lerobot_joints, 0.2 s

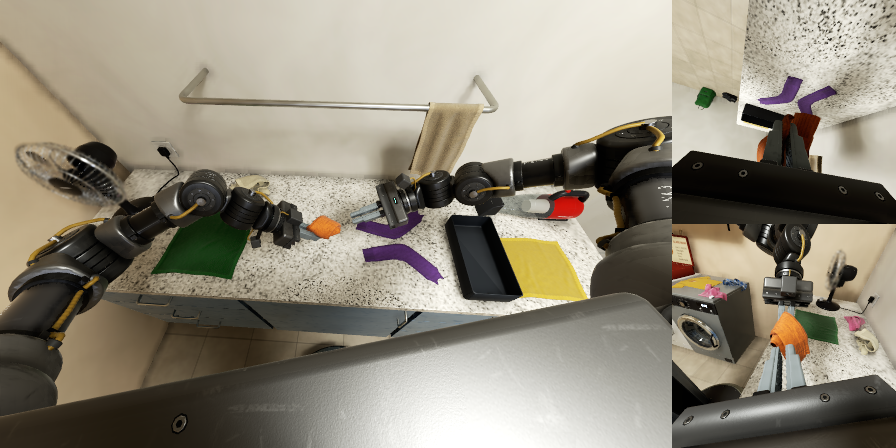R joints 87 52 -124 112 3 25 -136, 458 -126 564, 0 94 -34, 95 11 29, 7. L joints 59 27 -69 107 -60 -10 65, 460 -12 508, 0 -70 -71, 100 0 0, 7. Torso joints 941. Base. Head -10 55. Camera 121 -13 1039, 56 -10 -82, -17 -98 0
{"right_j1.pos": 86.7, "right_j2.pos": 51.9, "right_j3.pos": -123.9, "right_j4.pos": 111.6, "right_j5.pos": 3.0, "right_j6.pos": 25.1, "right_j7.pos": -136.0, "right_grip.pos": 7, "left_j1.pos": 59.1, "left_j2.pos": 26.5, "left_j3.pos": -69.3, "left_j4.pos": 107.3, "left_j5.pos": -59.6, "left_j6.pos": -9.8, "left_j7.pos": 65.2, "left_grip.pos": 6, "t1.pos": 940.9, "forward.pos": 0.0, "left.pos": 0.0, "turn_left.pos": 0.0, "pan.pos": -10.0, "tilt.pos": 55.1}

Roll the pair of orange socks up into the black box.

{"right_j1.pos": 86.7, "right_j2.pos": 51.9, "right_j3.pos": -123.9, "right_j4.pos": 111.6, "right_j5.pos": 3.0, "right_j6.pos": 25.1, "right_j7.pos": -136.0, "right_grip.pos": 8, "left_j1.pos": 59.1, "left_j2.pos": 26.5, "left_j3.pos": -69.3, "left_j4.pos": 107.3, "left_j5.pos": -59.6, "left_j6.pos": -9.8, "left_j7.pos": 65.2, "left_grip.pos": 0, "t1.pos": 941.0, "forward.pos": 0.0, "left.pos": 0.0, "turn_left.pos": -1.5, "pan.pos": -10.0, "tilt.pos": 55.1}
